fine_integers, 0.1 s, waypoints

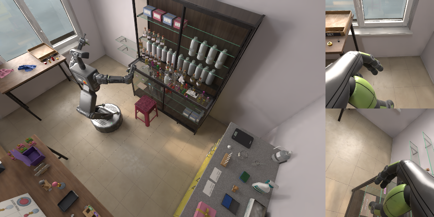R 509 -272 117, 4 -2 -100, 32 95 -1, 36, tips 15 22 124, 24 72 125, 6 72 125, -10 40 66, -21 39 60. L 534 529 302, 58 3 -82, 11 -99 5, 62, tips 15 -8 124, 24 -85 125, 7 -85 125, -10 -40 66, -21 -39 59. Base. Camera -749 -1440 1688, 51 24 -83, 48 -87 4
50922,-27167,11657,4996,30619,-199,3562,1496,2166,12443,2354,7238,12527,595,7219,12539,-984,4023,6615,-2140,3919,5986,53397,52889,30185,29783,1895,9497,6222,1536,-801,12425,2382,-8516,12528,653,-8530,12541,-963,-4042,6551,-2085,-3879,5948,0,0,0

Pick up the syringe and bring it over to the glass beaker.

50871,-27239,11665,5001,30621,-152,3599,1509,2149,12444,2362,7271,12533,592,7234,12545,-990,4033,6537,-2105,3999,5948,53339,52805,30262,29799,1889,9514,6294,1547,-808,12427,2379,-8526,12526,657,-8516,12541,-966,-4042,6566,-2054,-3883,5949,260,2186,24
